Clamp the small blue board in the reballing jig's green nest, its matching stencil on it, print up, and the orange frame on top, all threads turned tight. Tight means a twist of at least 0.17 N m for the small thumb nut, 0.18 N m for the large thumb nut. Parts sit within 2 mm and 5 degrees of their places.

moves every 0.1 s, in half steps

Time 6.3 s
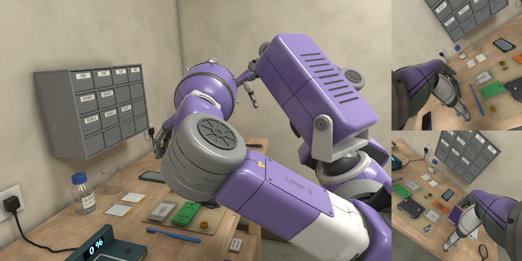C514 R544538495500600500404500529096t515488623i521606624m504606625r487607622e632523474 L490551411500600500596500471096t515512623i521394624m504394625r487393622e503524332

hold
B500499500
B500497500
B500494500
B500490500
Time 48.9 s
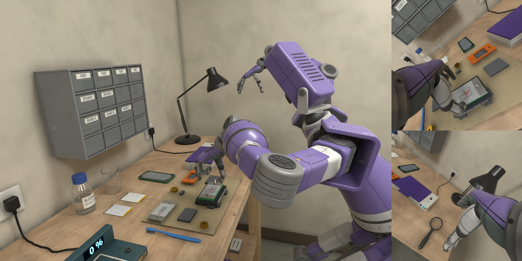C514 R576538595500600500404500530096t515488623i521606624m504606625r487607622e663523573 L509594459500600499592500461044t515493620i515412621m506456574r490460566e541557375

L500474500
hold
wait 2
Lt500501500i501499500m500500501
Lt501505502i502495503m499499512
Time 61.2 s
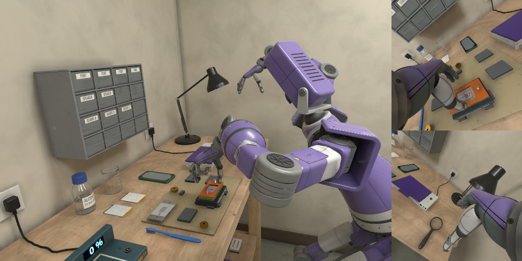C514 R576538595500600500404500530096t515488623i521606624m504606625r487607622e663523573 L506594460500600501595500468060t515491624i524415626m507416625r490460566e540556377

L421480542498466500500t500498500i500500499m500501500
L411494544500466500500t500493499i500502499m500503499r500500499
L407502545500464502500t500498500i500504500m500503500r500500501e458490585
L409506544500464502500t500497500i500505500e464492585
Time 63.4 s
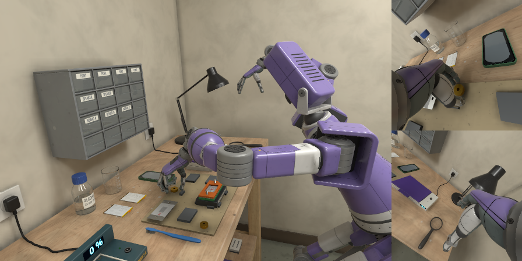C514 R575538595500600500404500530096t515488623i521606624m504606625r487607622e663523573 L474610476500600500599500512042t515482624i524425625m506425625r490460567e524561407

Lt500489500i500512500m500511500
Lt500489500i500512500m500511500
Lt500500501i500505500m500505500
Lt500499500i499501500m500500499r500500499
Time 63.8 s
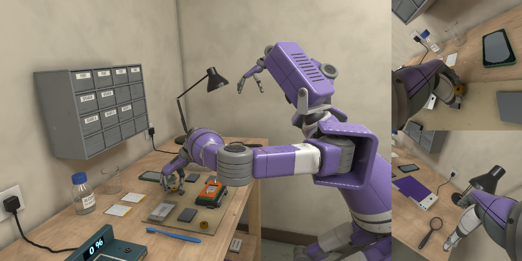C514 R575538595500600500404500530096t515488623i521606624m504606625r487607622e663523573 L474610476500600500599500512024t515475625i524435626m506435626r490460567e524561407

Lt501494498i499502499m500500499r500500498
Lt502488497i499504499m500502499r500500497
Li499506498m500504499r500500497
Lt501489498i499508498m500506499r500500497
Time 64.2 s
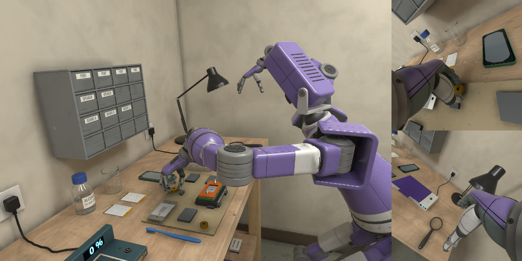C514 R575538595500600500404500530096t515488623i521606624m504606625r487607622e663523573 L474610476500600500599500512023t515473624i524435626m506434625r490460564e524561407

Lr500500497
Lt501489497r500500497
Lt501488497r500500497
hold
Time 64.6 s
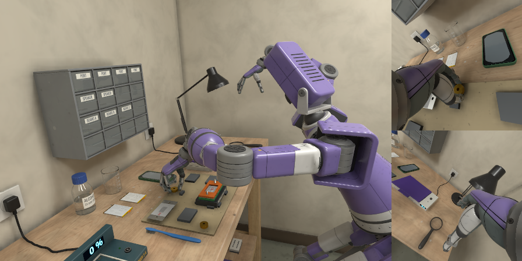C514 R575538595500600500404500530096t515488623i521606624m504606625r487607622e663523573 L474610476500600500599500512023t515473624i524436626m506436625r490460560e524561407

L500494500r500499497
L500482500
L500462500500496500500
L504444500500490500500t502488497r500499499e501468510
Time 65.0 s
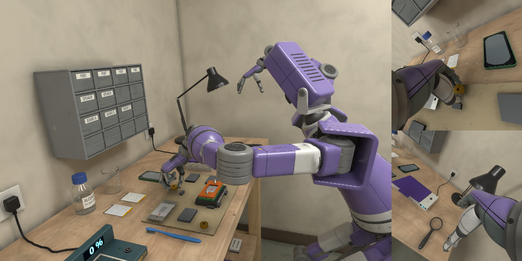C514 R575538595500600500404500530096t515488623i521606624m504606625r487607622e663523573 L474606476500600500599500513023t515473624i524436626m506435625r490459557e524559407

L518434499500482500500e503460514
L536434496500474500500
L553458490500468500500r500499499
L563478488500464500500
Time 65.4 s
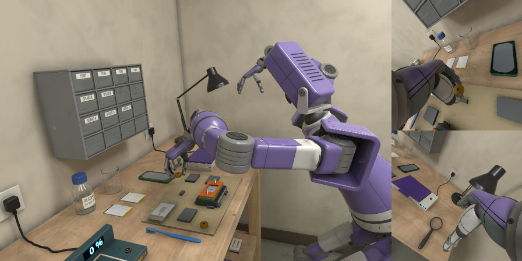C514 R576538595500600500404500530096t515488623i521606624m504606625r487607622e663523574 L481594475500600500595500531023t515473624i524435626m506435625r490458556e525552409

L569494487498464500500e505470508
L573500487498462498500e509454509
L573500487500462498500e511450511
L573500485500462498500e511454515
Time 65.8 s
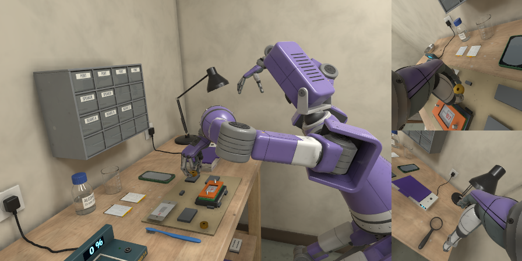C514 R576538595500600500404500530096t515488623i521606624m504606625r487607622e663523573 L496593472500600500584500555023t515473624i524435626m506435625r490457556e526544411

L573500485500464500500e513452519
L571502487498466498500e515450521
L559500490498470498500e515454519
L546500493500470498500e515460519
